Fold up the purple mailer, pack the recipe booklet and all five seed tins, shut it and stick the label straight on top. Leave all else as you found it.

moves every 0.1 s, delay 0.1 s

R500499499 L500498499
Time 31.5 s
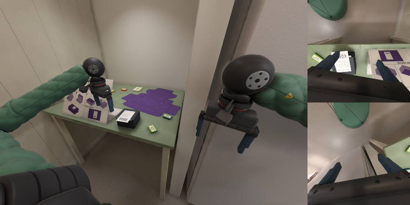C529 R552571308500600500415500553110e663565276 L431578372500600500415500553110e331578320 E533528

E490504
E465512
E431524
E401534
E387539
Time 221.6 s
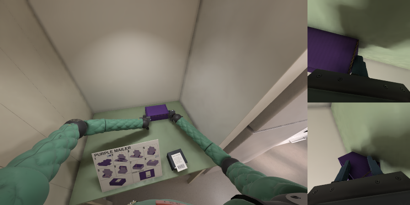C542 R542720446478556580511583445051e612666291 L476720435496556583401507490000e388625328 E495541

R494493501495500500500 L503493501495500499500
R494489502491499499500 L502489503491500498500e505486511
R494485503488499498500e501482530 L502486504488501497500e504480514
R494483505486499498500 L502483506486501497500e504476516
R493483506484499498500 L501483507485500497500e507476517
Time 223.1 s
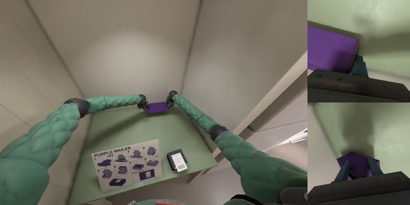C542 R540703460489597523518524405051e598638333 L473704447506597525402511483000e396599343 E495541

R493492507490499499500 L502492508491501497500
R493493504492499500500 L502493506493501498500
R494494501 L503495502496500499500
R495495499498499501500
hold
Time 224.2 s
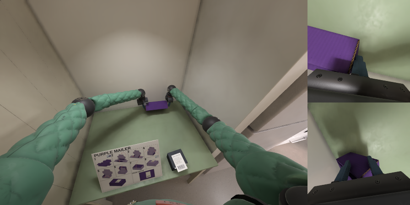C542 R539700463492599509518511402051e592633338 L473702451509599513402511482000e401599344 E495541

R497504485513499503500 L505504487513500502500e495503498
R498505483516499504500 L506505485516500503500e493501497
R499509481517500505500 L506507483518500503500e493505496
R498510483518500505500 L506508484518501503500e496510495
R498512484519499505500 L506511485518501503500e499516493
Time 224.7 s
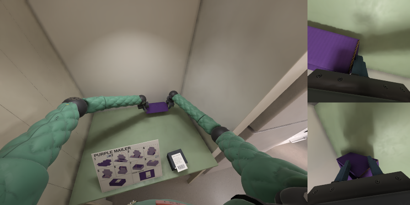C542 R540704456487593535517537409051e608645322 L474705444503592539402510485000e390598341 E495541

R498513484519499505500 L506513485518500503500e502522492
R497514485519499505500 L505514486518500502500e502526490
R497514486518499504500 L505513487518501502500e504529489
R496514487517500504500 L504513489517501503500e507530489
R496513490516500504500 L505512490516501502500e509529490
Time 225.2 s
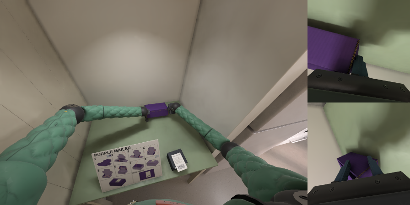C542 R541713449482575564515566426051e615657303 L475713438498574567401508488000e387610335 E495541

R496512491514499504500 L505510492514501501500e510526491
R496509492511499504500 L504508494512500501500e511523492
R496506494509499503500 L504506496509500501500
R495506495507499502500 L504505496507501501500
R495504496505499502500 L504502497505501500500
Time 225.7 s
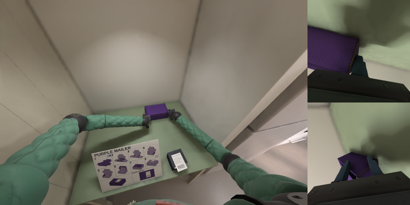C542 R542718447479559578512581442051e613664293 L476719435496559581401507490000e389620331 E495541

R495502497 L503501498503501500500
R498500498501500502500 L501501498
R501497498500500501500 L497499498
R505479494496501499500 L489492497493500497500
R508458489493503497500 L481482498486500494500e481473507
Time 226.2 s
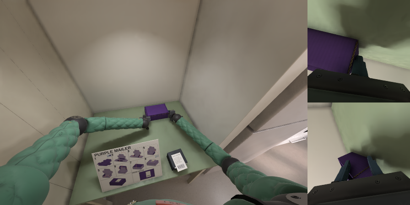C542 R543718446479557579511582444051e615664292 L475720435496557582401507491000e386619330 E495541

R504451483490503496500 L483472503483500493500e483462512
R496454479488503496500 L489468506482500492500e491460516
R484466481485502495500 L493466509481499492500
R473482484482501495500 L495466511481499493500
R466492488481501496500 L495467511482500493500
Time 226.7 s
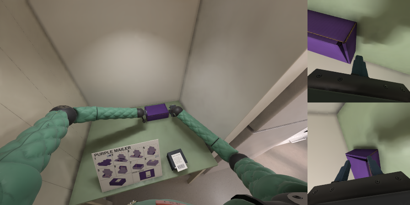C542 R540698438487574566514567428051e620658299 L469705438505579561402517486000e378598337 E495541

R464497490480500496500 L495468510483500493500e506468514
R462499489480500496500 L496478505489500496500
R465500489481500497500 L499490501495500499500
R469509490484500497500
R478519492488500498500
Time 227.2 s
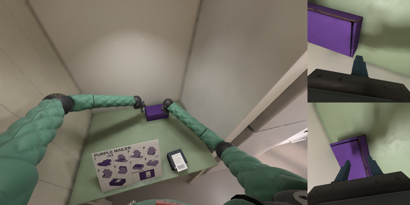C542 R522698432493593537517538409051e604655313 L468695441511589543404521482000e379588339 E495541

R487524495493500499500
R497524497 L500498498
R501520499
R501515499
R500507499
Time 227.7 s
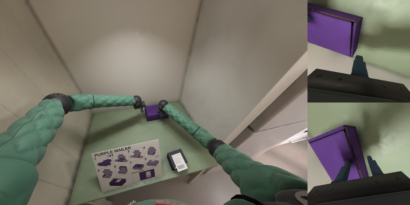C542 R518710430495596529518529406051e599657314 L468695441511589543404520482000e379588339 E495541

R500502499
hold
hold
hold
R502480489504500501479
R505463477509500501500
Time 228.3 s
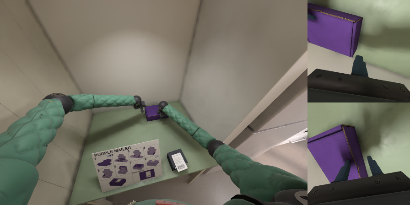C542 R519707427494594533517533407051e601658311 L468695441511590543404521482000e379588339 E495541

R510465465511500502500e528507473
R511479455510499502500
R512490450510499502500
R512495451510500502500
R513498450509500502500
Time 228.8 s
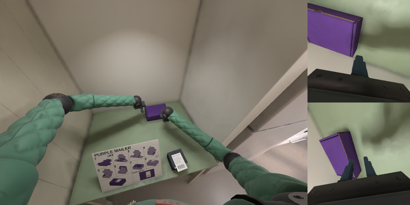C542 R524699407491587549517550415030e620662292 L468695441511589543404520482000e378588340 E495541

R512499450509500502500
R512499449510500501500
R512498448510499501500
R512497448510499502500e525500453
R513497448510500502500
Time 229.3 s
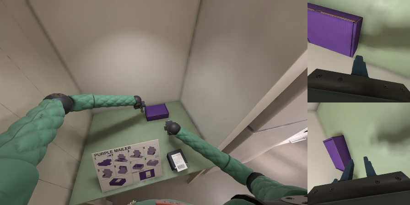C542 R531698380487577563516564425030e636662266 L468695442511589543404520482000e379588340 E495541

R512498448510500501500 L499499499
R512498448510500501500
R512499448510500502500
R512498449509500502500
R512498448510500501500
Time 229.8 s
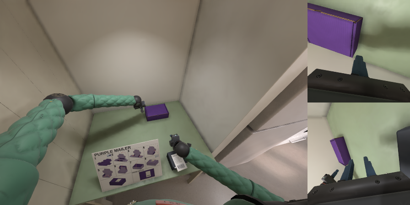C542 R538697353485564575513577437030e649657239 L467695442511590543404520482000e379589341 E495541

R511498449510500501500
R511498449510500501500
R512498448510500502500
R512498448510500502500
R512498449510500501500
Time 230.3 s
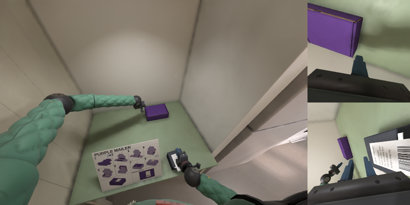C542 R544696326483549585511587452030e656647209 L467695443511589543404520482000e379589341 E495541

R512499448510500501500
R512500450511500501500e499476447
R512506452512500502500e494478449
R510516457514500502500e490486458
R506532474514500503500e485504479
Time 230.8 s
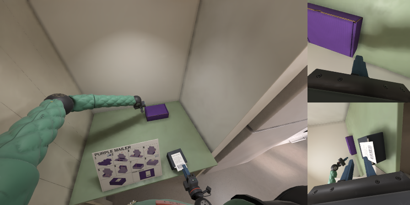C542 R551699301481530594508595471030e655635181 L467695443511589543404520482000e379589342 E495541

R501540491513500503500e483520501
R499527499508500502500
hold
hold
R500499499
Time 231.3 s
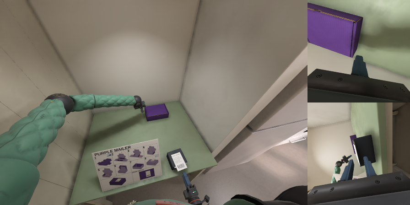C542 R551710299480517596505598483030e651640181 L467696443511590543404520482000e379589341 E495541

hold
hold
hold
hold
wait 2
R499499499
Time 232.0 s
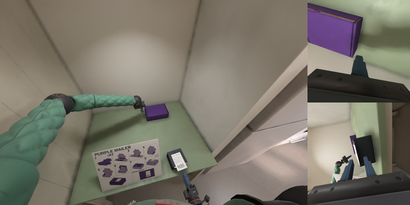C542 R552710299480518596505598483030e651640181 L467695443511590543404520482000e379589342 E495541

R499500499
hold
R500499499
hold
hold
R497499513501501499500
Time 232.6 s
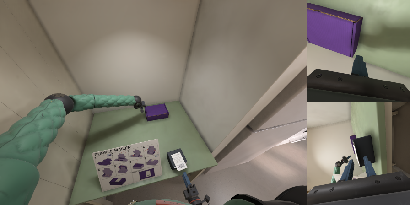C542 R552711299480518596505598483030e651640181 L467695443511590543404520482000e379589342 E495541

R494499525
R494499526500500500500
R495499519
R497499510
hold
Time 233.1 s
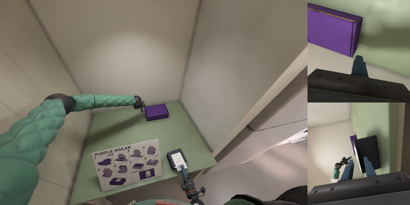C542 R550711310481517597505598483030e647646184 L467696443511590543404520482000e379589341 E495541

hold
hold
R499499499500500500470 L510495507500506502500
R499499499 L521492515499512505500
L527490518499515506500
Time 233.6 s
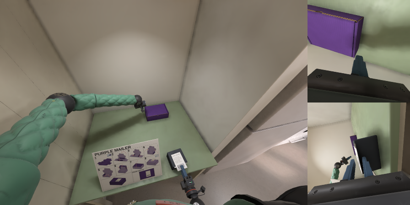C542 R550711310481517597505598483002e647646185 L472694447511590542402517490000e385588345 E495541

R500498499 L526491518499515506500
R500497499 L527490519499516506500e539496516
R500489497 L526489518499515506500
R502473487 L525488518499515506500
R504463477 L525490517499515505500
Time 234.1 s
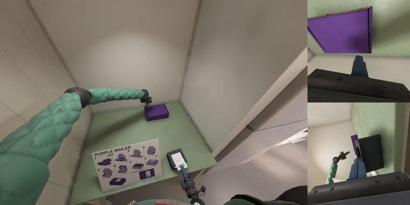C542 R550705308481517597505598483000e649643182 L486690456512593536402506518000e401585351 E495541

R503473481 L526489517499516505500
R500489492 L524490515499515505500
L514494509500509503500
L505497503500503501500
hold
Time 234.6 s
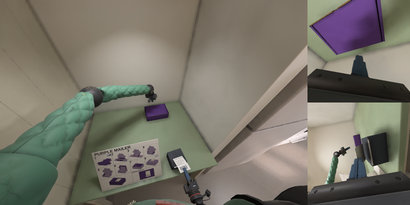C542 R550698304481517597505598483000e651638180 L495687464513594532407500538000e414587354 E495541

L498498499
hold
hold
hold
hold
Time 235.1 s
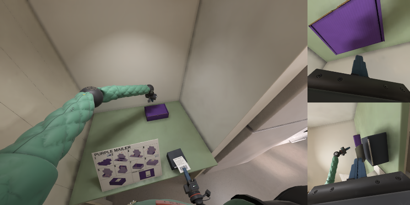C542 R550698304481517597505598483000e652638180 L495687464513594532407500537000e415587354 E495541

hold
hold
L498498498e508501501
L497498498
hold
hold
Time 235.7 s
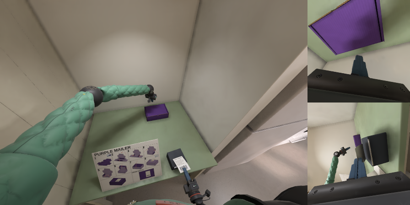C542 R550699304481517597505598483000e651638180 L495687464513594532407500537000e414586354 E495541

hold
R494484515
R489473532501501500500
R487477544e486528522
R486489548e484533531
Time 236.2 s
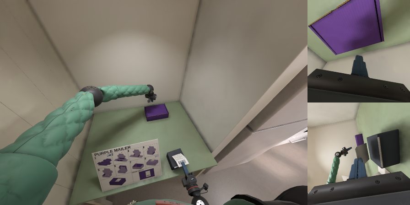C542 R547691316482517597505599484000e647645184 L495687464513594532407500537000e414586355 E495541

R486497550e482535536
R485499550500501500500e480534539
R485499550e481532543
R485499549e481529544
R485499550501501500500e482527547
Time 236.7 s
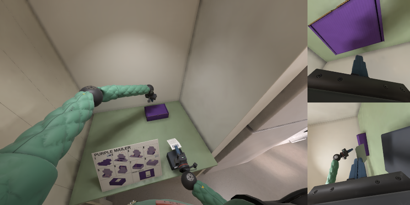C542 R539691343483516597505599484000e637661203 L495687463513594532407500537000e414586354 E495541

R485499550e482524549
R486499551
R486498551
R485498550500501500500
R485499551
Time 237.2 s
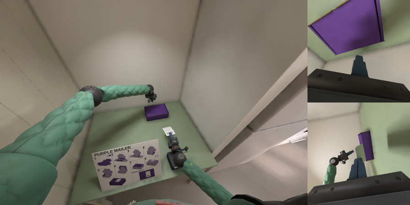C542 R532691371484515598504599485000e626673226 L495687463513594532407500537000e414586354 E495541

R485499550e479512552
R485499551500501500500e479510553
R486499549
R485499549
R485498550500500500500
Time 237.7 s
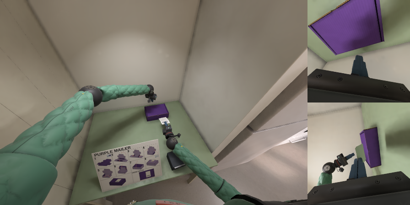C542 R523691402486515598504599486000e615678249 L495687463513594532407500537000e414585353 E495541

R485498550501501500500
R486499550e472501548
R485499550e473498550
R486498549500501500500e471496548
R486499548
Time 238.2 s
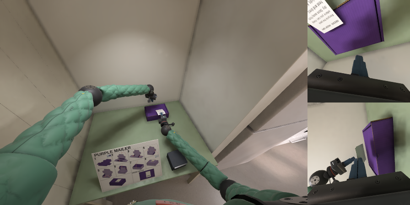C542 R516692429488513598503599487000e600679272 L495687462513594532407500537000e414585353 E495541

R487504542
R489510534 L502500498
R493516522 L515510500
R496518511 L529522501
R500517502 L530529500
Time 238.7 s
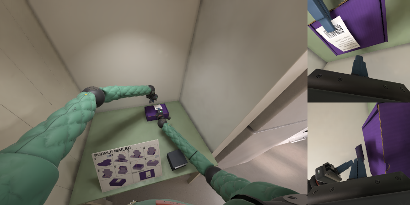C542 R512698443488514598504599487000e589678283 L502692463513594531407500537000e423590353 E495541

R501515497 L522528500
R501514494 L512526499e540526494
R499511495 L504521498
R499507496 L499513499
L499508498
